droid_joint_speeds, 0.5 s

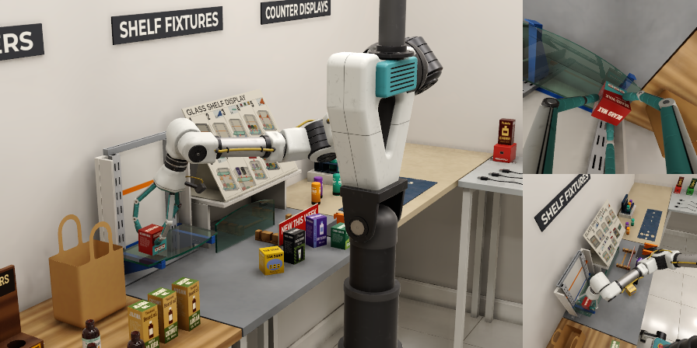R joints 51 20 -68 91 39 -81 -29, 657 -2 135, 33 11 -94, -5 99 10, 54, tips 0 -31 199, 30 17 199, -31 18 199. Torso joints 494. Base. Camera -739 1393 837, 57 -77 -27, -80 -59 -1

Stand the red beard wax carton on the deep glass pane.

[0.02, -0.01, 0.01, -0.06, 0.11, -0.01, -0.08, 0.78, 0.000, 0.000, 0.000, 0.000, 0.000, 0.000, 0.000, 0.000, 0.000, 0.000, 0.000, 0.000, 0.000]
